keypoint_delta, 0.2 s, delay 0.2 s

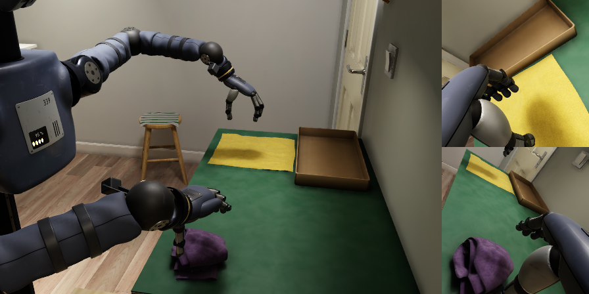R -44 454 671, 10 93 35, 48 -35 80, 96, tips 15 -12 123, 21 106 124, 4 106 125, -12 107 121, -28 104 102. L 75 417 1240, 0 100 0, -99 0 10, 67, tips 15 -6 124, 21 -87 125, 4 -87 125, -13 -88 121, -28 -90 109. Base. Camera 1360, 0 39 92, 100 -1 0

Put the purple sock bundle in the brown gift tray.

R499494530462492493541529431t500500500i500500500m500500500r500499500l500500500 L500500500505500500496500500t500500500i500500500m500500500r500500500l500501500
